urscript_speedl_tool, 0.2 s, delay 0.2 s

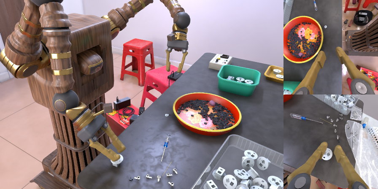R -70 502 489, 69 67 -27, -34 -4 -94, 22. L 142 424 901, -15 85 -50, -95 0 30, 32. Camera 557, 0 53 85, 100 -1 0

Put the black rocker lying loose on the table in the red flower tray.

speedl(in_tool([0.007, 0.021, 0.035, 0.25, -0.43, -0.35]), a=5) # right
rq_move(198) # right
speedl(in_tool([0.000, 0.000, 0.000, 0.00, 0.00, 0.00]), a=5) # left
rq_move(174) # left
